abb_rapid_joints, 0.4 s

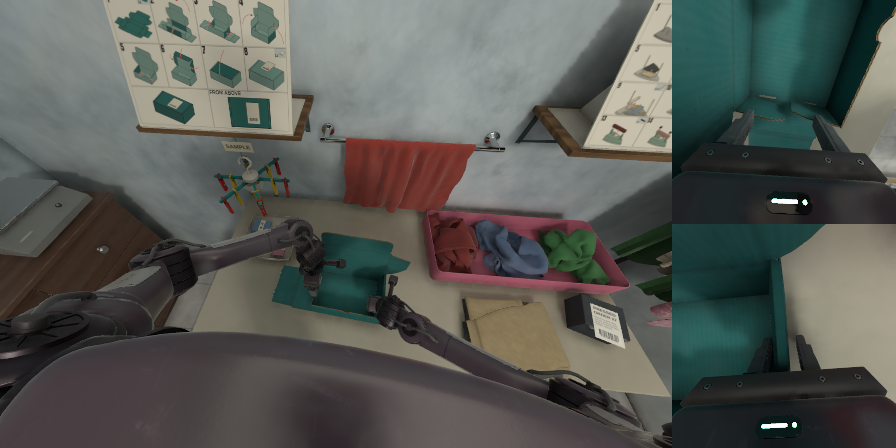R joints 14 33 -73 87 3 -52 74, 383 -108 21, 43 1 -90, -1 -100 -1, 35. L joints 37 32 -70 83 -68 -41 38, 395 131 83, 1 0 -100, -100 -7 -1, 85. Torso joints 888. Base. Head 10 55. Camera 117 11 849, 57 10 -82, 17 -99 0
T_ROB_R: MoveAbsJ [13.5,33.2,-72.7,87.0,3.3,-51.5,73.7], vmax, fine, tool0;
T_ROB_R: g_MoveTo 34.5;
T_ROB_L: MoveAbsJ [36.9,31.7,-70.5,82.6,-67.7,-40.8,38.3], vmax, fine, tool0;
T_ROB_L: g_MoveTo 85.2;
Set_torso [888.5];
Set_base [0.0,0.0,0.0];
Set_head [9.9,55.0];

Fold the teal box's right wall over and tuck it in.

T_ROB_R: MoveAbsJ [17.8,30.4,-83.2,83.2,17.3,-57.3,67.4], vmax, fine, tool0;
T_ROB_R: g_MoveTo 34.4;
T_ROB_L: MoveAbsJ [36.8,30.8,-71.0,79.9,-66.8,-39.7,36.6], vmax, fine, tool0;
T_ROB_L: g_MoveTo 85.5;
Set_torso [886.6];
Set_base [-0.1,-0.1,0.0];
Set_head [9.8,55.0];
